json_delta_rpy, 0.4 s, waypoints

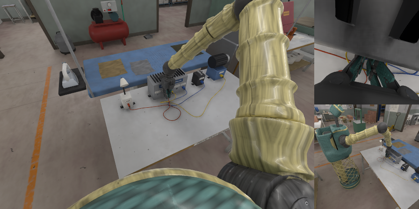R 747 -419 61, 3 0 -100, -2 -100 0, 11. Base. Head -26 47. Camera 120 -35 738, 62 -30 -73, -44 -90 0

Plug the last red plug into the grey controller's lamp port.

{"arm": {"position": {"x": 10.4, "y": 0.1, "z": -1.3}, "rotation": {"roll": 0.0, "pitch": -0.5, "yaw": 0.0}, "grip": 0.00}, "base": {"forward": -0.1, "left": 0.0, "turn_left": 0.0}}
